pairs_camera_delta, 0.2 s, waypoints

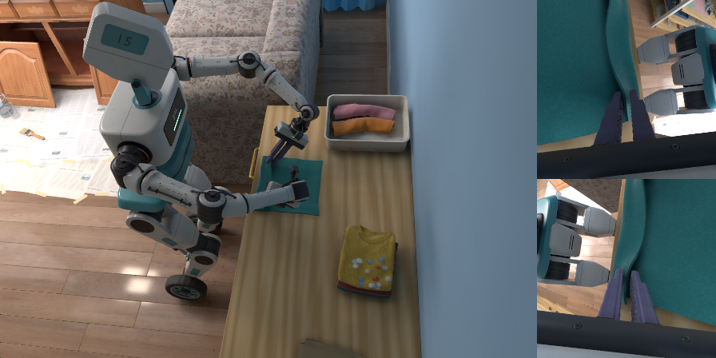R -14 76 1785, -45 14 88, 84 41 36, 13. L 11 -71 1892, -55 68 48, -83 -41 -37, 13. Base. Camera 1493, -11 -60 -79

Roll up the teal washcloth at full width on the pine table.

R: position x=+5 y=-1 z=-2 rotation rx=+0.4 ry=+1.2 rz=-1.0 | L: position x=+5 y=+0 z=-3 rotation rx=-0.1 ry=+1.2 rz=-0.9 | base forward=+0 left=+0 turn_left=+0.0
